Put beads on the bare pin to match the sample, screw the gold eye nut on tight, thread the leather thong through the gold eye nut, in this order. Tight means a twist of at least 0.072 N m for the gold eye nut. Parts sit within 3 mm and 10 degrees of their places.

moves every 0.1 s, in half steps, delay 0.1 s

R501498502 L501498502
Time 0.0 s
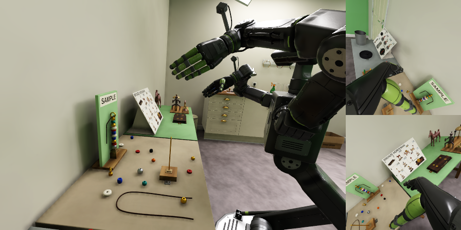C515 R555522473441557443444522580096t515488623i521606624m504606625r487607622l472604602e627522542 L506494378426555538538486592096t515512623i521394624m504394625r487393622l472396602e574485315

Lm500502500
Li498500500m500519499r500511501l500502501
Li496500500m500544485r500542494l502524507
Li495500500m502555462r502563467l506554496
Lm502541456r503551448l507561468
Li498500500m502518469l505539455
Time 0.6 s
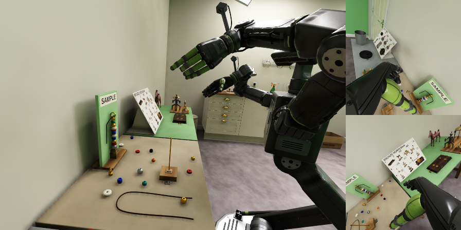C515 R555522473441557443444522580096t515488623i521606624m504606625r487607622l472604602e627522542 L506494378426555539537486592076t515512623i517395624m505447600r488449603l476437606e574485315

Ll501511465
Lm500501494l500499483
Lm500500495r500500495
Rm500498500
Ri498500500m500481499r500489501l500498501
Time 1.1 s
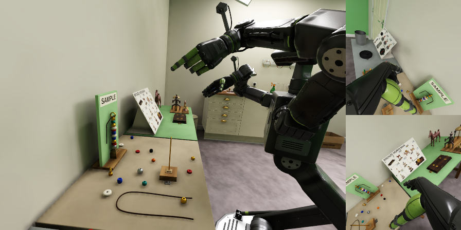C515 R555522473441557443444522580096t515488623i521606624m504606625r487607622l472604602e627522542 L506494378426555538537486592072t515512623i516395624m506456575r490460568l478461560e574485315

Ri496500500m500456485r500458494l502476507
Ri495500500m502445462r502437467l506446496
Rm502459456r503449447l507439468
Ri498500500m502482469r502476456l505461455
Rr501496479l501489465
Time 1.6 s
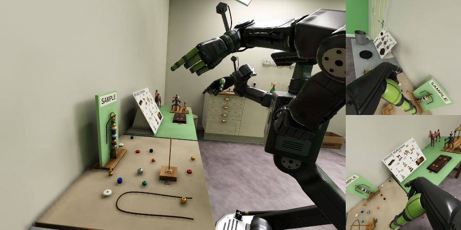C515 R555522473441557443444522580072t515488623i516604624m506546585r490540580l478541587e627522542 L506494378426555538537486592072t515512623i516395624m506456574r490460566l478461560e574485315

Rm500499494l500501483
Rm500500495r500500498
Rr500501496l501500497 B501501504
B503504515
R500500500r500500498 B506508529
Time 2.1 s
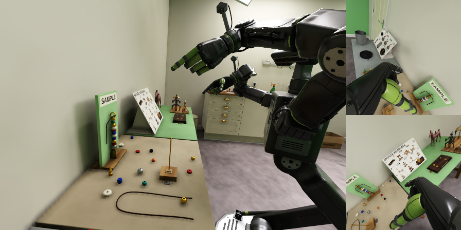C515 R555522472441557442443522579072t515488623i516605624m506544574r490540567l479539560e626522542 L506493377426555538537486592072t515512623i516395624m506456574r490460566l478461560e574485315

Rr500500499 B509511543
B511514555
B512517565
B513519570
B514520574
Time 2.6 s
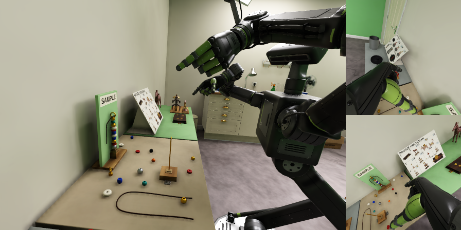C515 R535523448455557431427522565072t515488623i516605624m506544574r490540566l479539560e589522531 L508494345419555521516486598072t515512623i516395624m506456574r490460566l478461560e588485298

B514520574
B514520572
B512518565
L503498501 B511515556
B509511545
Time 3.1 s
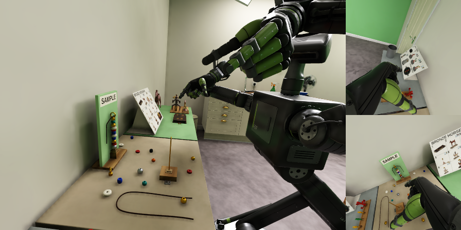C515 R520523418473557422414522547072t515488623i516605624m506544574r490540566l479539560e557522514 L518494311417555502493486599072t515512623i516395624m506456574r490460566l478461560e605485286

B506508532
B503504518
hold
hold
hold
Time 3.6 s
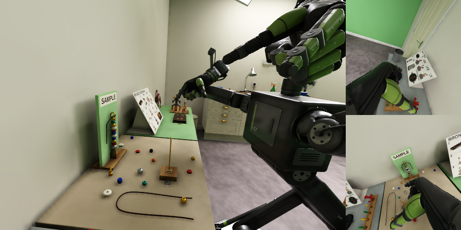C515 R517522407479557420411522539072t515488623i516605624m506544574r490540566l479539560e543522503 L524494301417555495485486598072t515512623i516395624m506456574r490460566l478461560e615485281

hold
hold
hold
L499500503503500501500
L497504504507502501500
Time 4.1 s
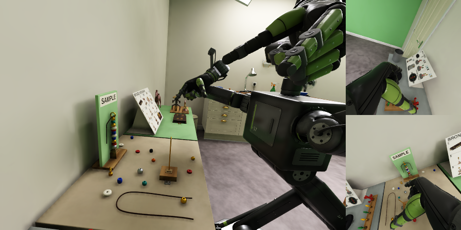C515 R517522407479557420411522540072t515488623i516605624m506544574r490540566l479539560e543522503 L524494301417555495485486598072t515512623i516395624m506456574r490460566l478461560e615485282

L494510506513504502500e503508494
L490516507521506505500e504514491
L488522511529506507500e505518488
L484526518539506509500e505524484
L482528521546508509500e506530481
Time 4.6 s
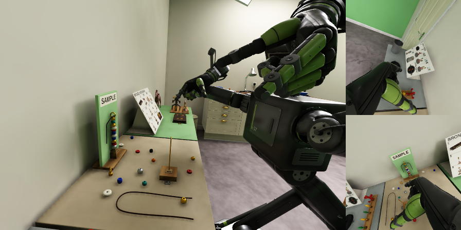C515 R517522407479557420411522539072t515488623i516605624m506544574r490540566l479539560e543522503 L521498303414551509490467594072t515512623i516395624m506456574r490460566l478461560e615488279

L480526527556508511500e506536478
L480526534564508513500e505542477
L479522541573508513500e503548476
L477514546582508512500e500552475
L478504548590506510500e498556476
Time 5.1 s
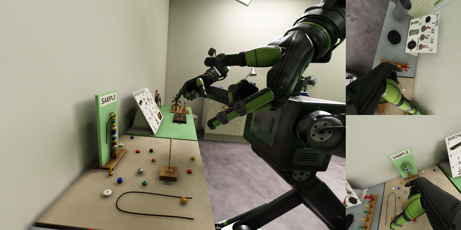C515 R517523407479557420411522540072t515488623i516605624m506544574r490540566l479539560e543522503 L515504313411526538502420560072t515512623i516394624m506456574r490460566l478461560e617498274

L479494550598504508500e495558478
L481482549604504507500e490566478
L480468543614502504500e487568480
L479458532620502499500e481574481
L476450520624502494500e474576485
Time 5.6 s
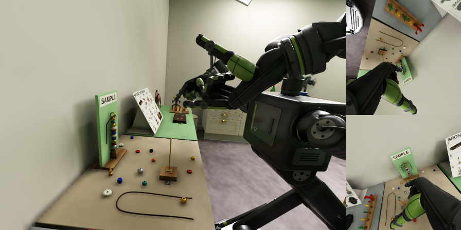C515 R517522407479557420411522540072t515488623i516605624m506544574r490540566l479539560e543522503 L510498324412477541510406469072t515512623i515394624m506456574r490460566l478461560e615513268

L473448505629504489500e468580488
L469452489631506486500
L463458474633506480500
L455472463632508474500
L448488458632510471500
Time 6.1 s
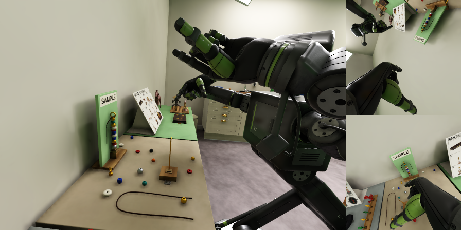C515 R517522407479557420411522540072t515488623i516605624m506544574r490540566l479539560e543522503 L501485319408461501501496400072t515512623i515394624m506456574r490460566l478461560e607532265

L439512458630510466500
L433534464628512463500
L429554475623512458500e440560523
L427576492617510455500e439550526
L431588510608508453500e438542529
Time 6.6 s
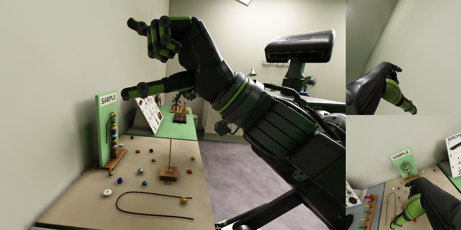C515 R517522407479557420411522540072t515488623i516605624m506544574r490540566l479539560e543522503 L483496309401505488510590458072t515512623i515394624m506456574r490460566l478461560e592549269

L436602528600506450500e437540534
L445608541590504449500e441530534
L456612549580500445500e448522530
L470614546565494444500e453516530
L483612539552490445500e459512529
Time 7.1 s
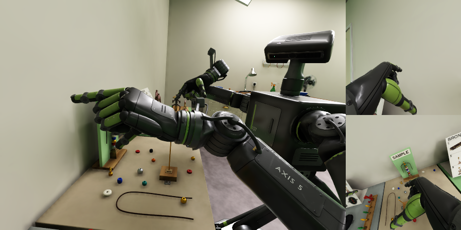C515 R517523407479557420411522540072t515488623i516605624m506544574r490540566l479539560e543522503 L468527318414549516551578537072t515512623i515394624m506456574r490460566l478461560e576559277

L493608533541488446500e464510526
L502600533531488449500e468506524
L510592535526488452500e469506523
L518578533522490456500e476502518
L523568533517492459500e477502517
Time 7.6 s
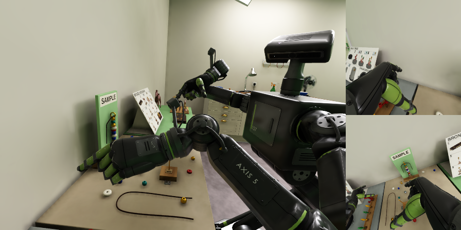C515 R517523407479557420411522540072t515488623i516605624m506544574r490540566l479539560e543522503 L468555328442575530572530563072t515512623i515394624m506456574r490460566l478461560e567561284

L524554528510492465500e479500516
L522546524507494471500e482502517
L519536519505494477500e486502512
L516524516504496482500e489500508
L512514509503498489500
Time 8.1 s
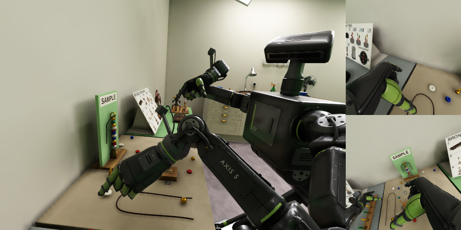C515 R517523407479557420411522540072t515488623i516605624m506544574r490540566l479539560e543522503 L474570335462586535572504569072t515512623i515394624m506456574r490460566l478461560e562562288

L507506505502500495500
hold
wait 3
L503496501
L503494501
hold
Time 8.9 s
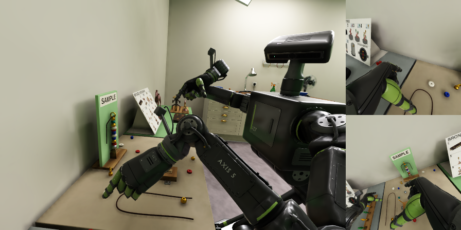C515 R517523407479557420411522539072t515488623i516605624m506544574r490540566l479539560e543522503 L475571336465587536572500569072t515512623i515394624m506456574r490460566l478461560e561562289

hold
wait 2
R504500498499498498500
R509502491494496494500
R514506483489494488500
R519508476485492481500e497508499
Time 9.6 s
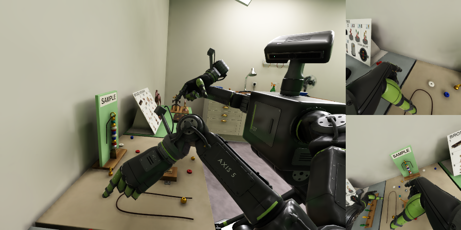C515 R518523406482555419411526537072t515488623i516605624m506544574r490540566l479539560e543523503 L475571336465587536572500570072t515512623i515394624m506456574r490460566l478461560e561562289

R525508471479492475500e498508501
R533508464473490467500e497514499 L503498501
R537508459469488460500e497518499
R542502457465486453500e497520499
R549494455461486444500e497524499
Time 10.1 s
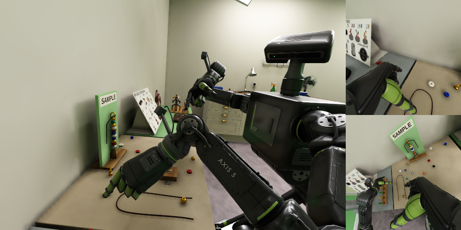C515 R527525396504537407421558520072t515488623i516605624m506544574r490540566l479539560e542526502 L475571336465587536572500570072t515512623i515394624m506456574r490460566l478461560e561562289

R549482455454488436500e496532497
R548472458452490428500e494536497
R544460463450492420500e496534493
R533446468448494412500e497536495
R518434479447496402500e499538494
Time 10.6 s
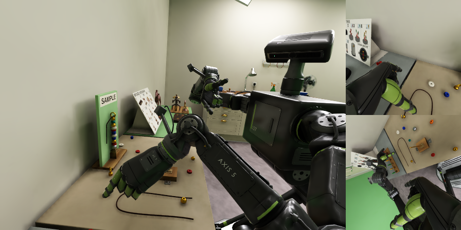C515 R539516384520486403474595481072t515488623i516606624m506544574r490540566l479539560e541533501 L475571336465587536572500570072t515512623i515394624m506456574r490460566l478461560e562562289

R499426489446498395500e501542497
R474422498443500387500e501544493
R447428508444500380500e502550495
R420438521446502375500e503548494
R395458532446504370500e506550490
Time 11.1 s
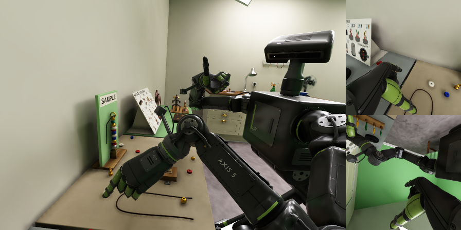C515 R531496383476440424559553439072t515488623i515606624m506544574r490540566l479539560e541543500 L475571336465587536572500570072t515512623i515394624m506456574r490460566l478461560e562562289

R373486539445504369500e508552493
R358518545444506364500e510552493
R353556548448508362500e511552492
R358588552446512363500
R371626552449514364500
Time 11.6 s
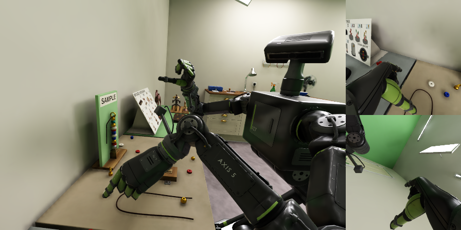C515 R492502395415485449548439437072t515488623i515606624m506544574r490540566l479539560e543556499 L475571336465587536572500570072t515512623i515394624m506456574r490460566l478461560e561562289

R392658549452518365500
R419682544455522367500
R452686537462524375500
R477668533476520393500e512528493
R492624527495512419500e503510496
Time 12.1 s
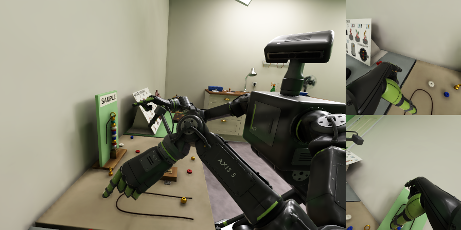C515 R471550407438564454442424471072t515488623i515606624m506544574r490540566l479539560e548568497 L475571336465587536572500570072t515512623i515394624m506456574r490460566l478461560e562562289

R501586522506502440500e496496497
R507564517508496452500e493490499
R515554515508492457500e493490499
R522546511506488460500e495494498
R525536509502486462500e495492498
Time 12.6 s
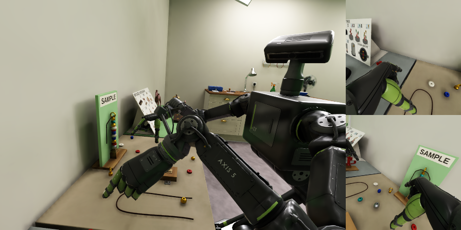C515 R474573412479588458413464468072t515488623i515606624m506544574r490540566l479539560e547568497 L475571336465587536572500570072t515512623i515394624m506456574r490460566l478461560e562562289

R528526505502486465500e495492498
R530518504502486470500
R529512503500486475500
R527510504499486478500
R524504503497488481500
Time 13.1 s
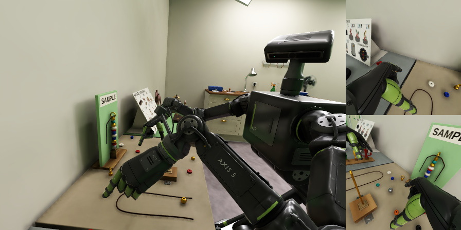C515 R482579413510590458411490456072t515488623i515606624m506544574r490540566l479539560e546566496 L475571336465587536572500570072t515512623i515394624m506456574r490460566l478461560e562562289

R520500503496490484500
R517500502498492488500
R514500501500494491500
R509498500499496494500
R504496500
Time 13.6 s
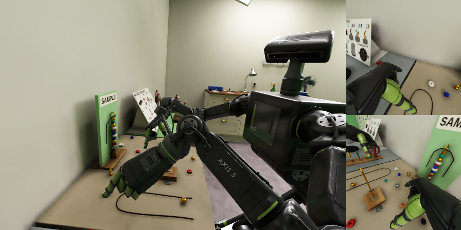C515 R487580414524587458414500449072t515488623i515606624m506544574r490540566l479539560e546566496 L475571336465587536572500570072t515512623i515394624m506456574r490460566l478461560e562562288

hold
R503498501
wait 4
R504498503
R504496503
hold
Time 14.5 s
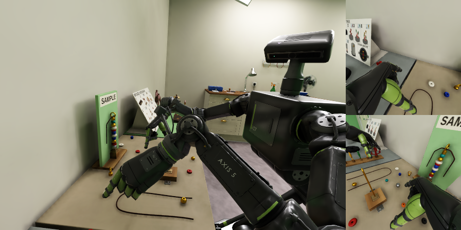C515 R487580414525587458414500449072t515488623i515606624m506544574r490540566l479539560e546566496 L475571336465587536572500570072t515512623i515394624m506456574r490460566l478461560e562562288

hold
hold
R498500496500498500500t500511501i500489501 L503510501t500489501i500511501
R493502492 L503524501
R490502490t500513501i500487500 L503540501t500487501i500513500
R490502490t500510497i499487489 L503548501t500490497i499513489
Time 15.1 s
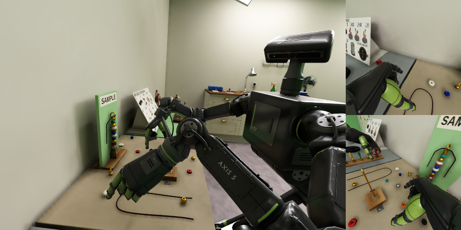C515 R486580413526587458414500448058t515496624i516596625m506544574r490540566l479539560e545566495 L476573336465587536572500569058t515504624i516404625m506456574r490460566l478461560e562563288

R487504489t500511490i500486484 L503544501500498500500t500488490i500514484
R483506486t501513483i501489485 L503532501t501487483i501511485
R478506480i502492492 L503514501i502510492
R474508478t501509491i501497497 Lt501490491i501506497
R471508477t500504497i500497499 Lt500491497i500504499
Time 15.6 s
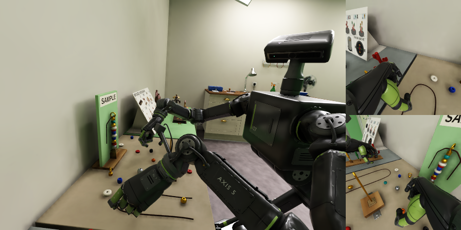C515 R482582409526587458414501448030t516515610i516577608m506544574r490540566l479539560e542566490 L476583336465587536571500570030t516485610i516424608m506456574r490460566l478461560e565567288

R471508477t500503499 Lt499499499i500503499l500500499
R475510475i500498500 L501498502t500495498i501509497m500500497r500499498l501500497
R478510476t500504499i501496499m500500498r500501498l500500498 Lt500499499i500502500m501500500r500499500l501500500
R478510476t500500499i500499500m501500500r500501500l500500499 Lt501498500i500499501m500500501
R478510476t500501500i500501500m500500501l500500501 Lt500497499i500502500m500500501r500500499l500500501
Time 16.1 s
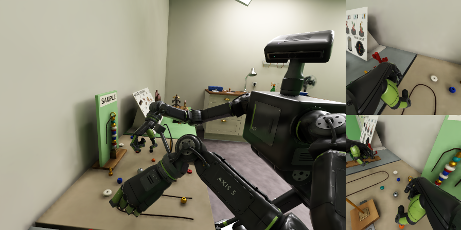C515 R475585402526587458414501448023t516520606i517573607m506544574r490540566l479539559e538565482 L476583336465587536571500570017t516477606i517433606m506456573r490460565l479461558e565567289

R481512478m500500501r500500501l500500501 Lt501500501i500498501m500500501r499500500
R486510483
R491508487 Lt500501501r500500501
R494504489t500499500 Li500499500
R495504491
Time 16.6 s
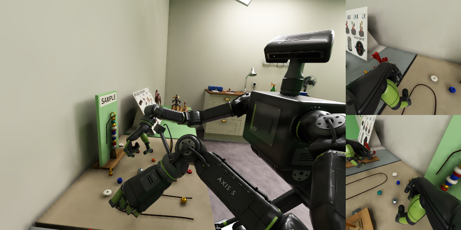C515 R470589397526587458415501448022t516521606i517574607m506544574r490541566l479539560e535565475 L476583336465587536571500570018t517477607i517429608m506456575r490460566l479461559e565567289

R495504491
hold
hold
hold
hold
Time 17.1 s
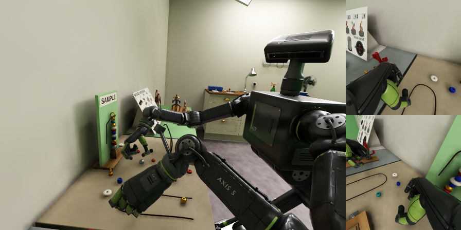C515 R469590395526587458414501448023t516520606i517574607m506544574r490541566l479539560e535565473 L476583336465587536571500570018t517476607i517429608m506456575r490460566l479461559e565567289

hold
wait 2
R501498511498504501500t500502500i500499500
R501496522498510501500t501507498i501494498m500500498r500500498l500500498
R502496542500520500500t500503500i500498500m500499500r500499500l501500500
R501496556500528500500t501508498i501493498m500500498r500500498l500500498
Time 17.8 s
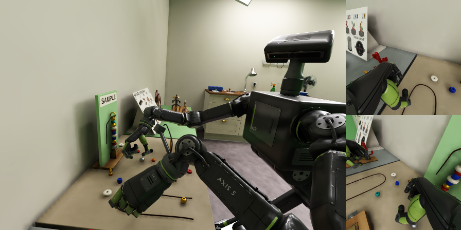C515 R468590397524587457413500451020t517522606i517572607m506544574r490541566l479539559e536566475 L476584336465587536571500570018t517476607i517429608m506456575r490460566l479461559e565567289

R500496568500534500500t500499501i500499501m500500501r500500501l500500501e527504558
R500496571500536500500t500505499i501494499m500500498r500501498l500501499
R501496570500536500500t500498501i500500501m500500501r500500501l500500501
R501496570499536498500t500498500i500502501m500500501r500500501
R500496571499534498500t500497501
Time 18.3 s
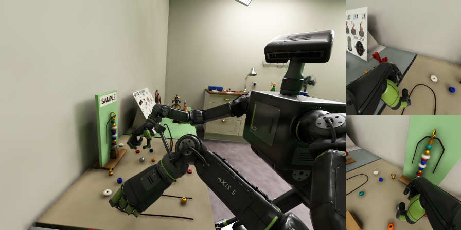C515 R467589414510587452402500480011t517528605i518566606m506543572r490541564l479539558e543567490 L476583336465587536571500570018t517476607i517429608m506456575r490460566l479461559e565567289

R500496571500534500500
R498496567500536500500
R492496566500536500500t500499500
R481494561500536500500
R471496556500536500500
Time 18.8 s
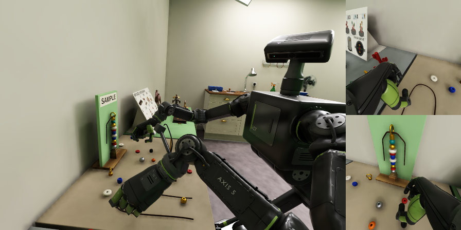C515 R465588432493587451401500513016t517525606i517569607m506543574r490540566l478539559e550568499 L476583336465587536571500570018t517476607i517429608m506456575r490460566l479461559e565567289

R462496552500536500500
R456496549500536500500
R454494545500536500500
R455494547500536500500
R455492547500536500500e478488480
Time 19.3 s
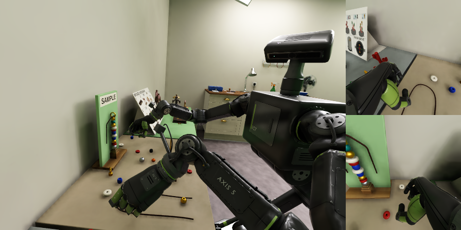C515 R454588446478587456410500545017t517524606i517569607m506543574r490540566l478539559e548568498 L475583336465587536571500570018t517476607i517429608m506456575r490460566l479461559e565567289

R455494547500536500500e475486479
R454494545501536502500e474488473
R453498544500538500500e473488467
R455504538500536500500
R459510529500532500500
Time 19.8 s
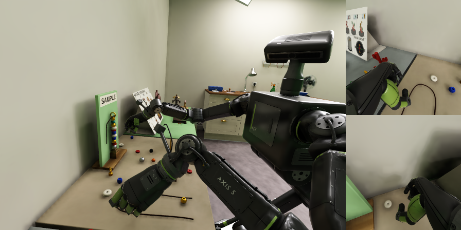C515 R441587459464587465430500572017t517524606i517569607m506543574r490540566l478539559e542565491 L476583337465587536571500570018t517476607i517429608m506456575r490460566l479461559e565567289

R469512519501524502500
R482510510501514502500
R493504504501506502500
hold
hold
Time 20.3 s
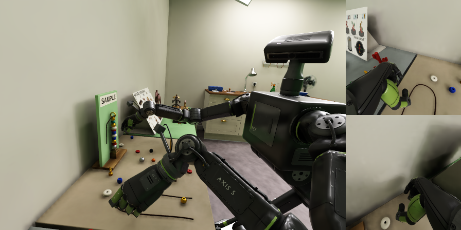C515 R433590464458587472445500583017t517524606i517569607m506543574r490540566l478539559e537563484 L475583336465587536571500570018t517476607i517429608m506456575r490460566l479461559e565567289

hold
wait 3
R510496490500498500500t499496500i499504500
R523496476500496500500
R543494454500492500500
R559494436501486497500t500499500
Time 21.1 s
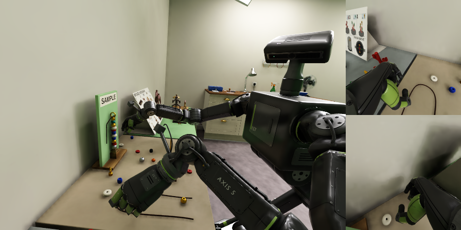C515 R435590461458587472444500583021t516521606i517572607m506543574r490540566l478539559e538564484 L475583336465587536571500570018t517476607i517429608m506456575r490460566l479461559e565567289

R568492424501484497500
R572492422502482499500e515518508
R574492419500482500500e512516505
R574492419499482498500e508514498
R574494419501482497500e504516491
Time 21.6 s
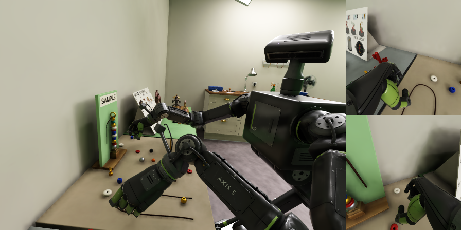C515 R452588442463587467433499574023t516520606i517573607m506543574r490540566l478539559e542570487 L476583336465587536571500570018t517476607i517429608m506456575r490460566l479461559e565567289

R572492418502482499500e500514484
R565500422502484499500e500516479
R553506430499486498500e498516476
R537512446499488498500e498514480
R520514466500492500500
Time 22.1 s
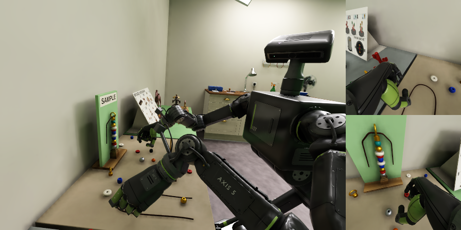C515 R470588420469587463422499563023t516520606i517573607m506543574r490540566l478539559e543574483 L476583336465587536571500570018t517476607i517429608m506456575r490460566l479461559e565567289

R509506484500496500500
hold
R501498502
hold
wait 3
R499506498
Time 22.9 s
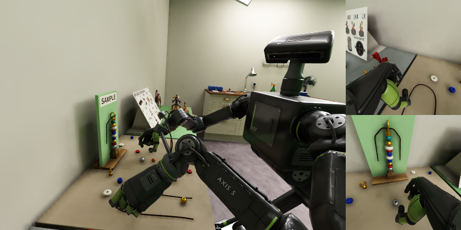C515 R473590416471588462420500560023t516520606i517573607m506543574r490540566l478539559e543575481 L476583336465587536571500570018t517476607i517429608m506456575r490460566l479461559e565567289

R497516495
R494532489
R492542486t501505500i501495500
R490546482
R490542485i500495500
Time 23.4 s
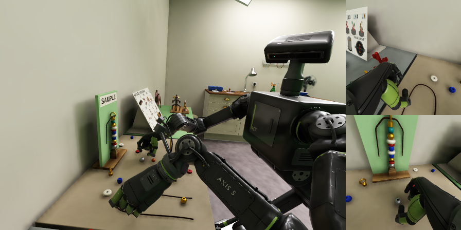C515 R472596414471588462420500560021t517521606i517572607m506543574r490540566l478539559e544578479 L476583336465587536571500570018t517476607i517429608m506456575r490460566l479461559e565567289

R492528489t500502500i500495500
R496516493i500495500
R499506498t500502500i501495500
Rt500503500i500495500
Rt500504500i500495500
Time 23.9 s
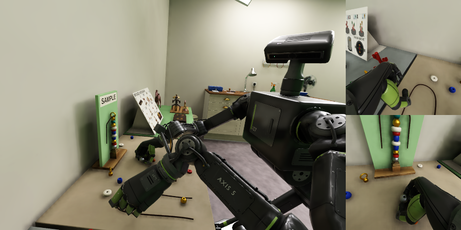C515 R470603410471588462420499560012t517526606i518564608m506543574r490540566l478539559e545581476 L476583336465587536571500570018t517476607i517429608m506456575r490460566l479461559e565567289

R501500502t499500500i500499500
Rt500502499i501498498m500500499r500500499l501500499
Rt500505498i501495497m500500497r500500497l501500497
R503498501
R503488501i501494498m500500497r500500497
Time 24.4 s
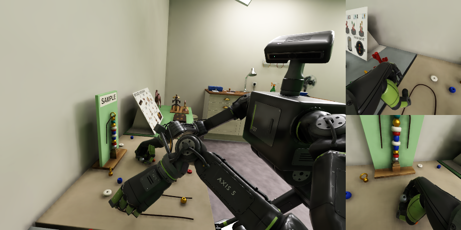C515 R470603410471588462420500560010t518528606i518562607m506543573r490540565l479539558e545581476 L476583336465587536571500570018t517476607i517429608m506456575r490460566l479461559e565567289

R504474500500498500500t500502499i501496499m500500497r500500497l501501498e492486507
R512452496500490500500t499501499m500500497l500501498
R522432490500482500500i500496499m500500497r500501497
R533418485500474500500l500501499
R540412481500466500500
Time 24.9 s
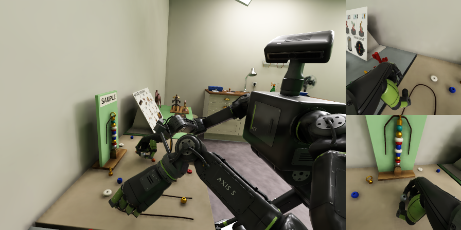C515 R472595409474588460416500555009t517529606i518563608m506544568r490540560l479540555e543577477 L475583336465587536571500570018t517476607i517429608m506456575r490460566l479461559e565567289

R545412478500462500500e485464519
R545412478500462500500i501495498e482458517
R547412477500462500500t500502499m500501499r499501499l500500499e480458509
R547412477500462500500t500503499i501494497m500501498r499501498l500500498e481460503
R546418475500464500500t500502499m500501498e480462497
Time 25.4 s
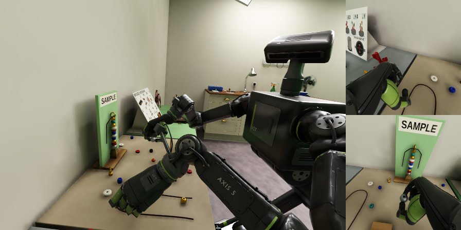C515 R483572403488588454403500525009t517529606i518563608m506544567r490541559l479541554e538567481 L476584336465587536571500570018t517476607i517429608m506456575r490460566l479461559e565567289

R549428473500464500500t500501499i501496498e483466493
R555452470500466500500m500500501r500500501l500500501e488480491 L503498501
R555472470500470500500e493492492
R544492476499476498500e498502496
R530500484497484499500
